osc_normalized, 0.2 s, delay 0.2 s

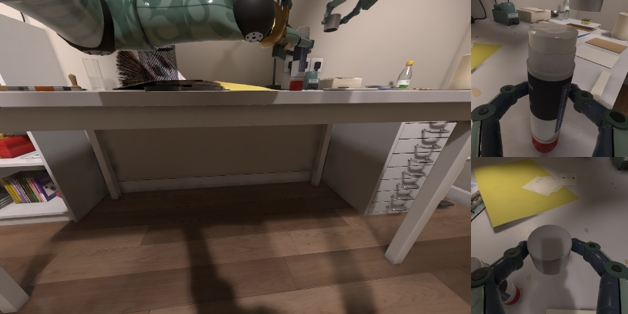R 620 171 899, 55 72 -42, 80 -61 0, 28, tips 0 -19 96, 0 20 96. L 552 213 834, 98 -12 -15, -12 -99 0, 25, tips 0 18 96, 0 -18 96. Head 39 23. Camera 119 59 753, 72 58 -39, 63 -78 0

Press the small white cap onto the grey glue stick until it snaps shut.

[-0.129, 0.058, 0.011, 0.005, -0.010, 0.196, 0.68, 0.000, 0.000, 0.000, 0.000, 0.000, 0.000, 0.000, 0.000, 0.000, 0.000, 0.000, 0.000, 0.75, 0.000, 0.000, 0.000, 0.000, 0.000, 0.000, 0.000, 0.000]
